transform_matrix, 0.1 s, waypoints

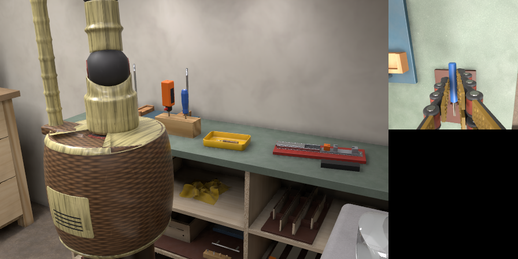R 461 382 931, 22 3 -97, -97 0 -22, 11. Base. Camera -848 -811 1398, 81 48 -33, 50 -86 -2
matrix: 0.006 -0.975 0.224 0.461 -1.000 0.000 0.026 0.382 -0.026 -0.224 -0.974 0.931; gripper: 0.011
base: 0.000 0.000 0.000

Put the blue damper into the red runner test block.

matrix: 0.007 -0.949 0.315 0.451 -1.000 0.000 0.021 0.353 -0.020 -0.315 -0.949 0.934; gripper: 0.000
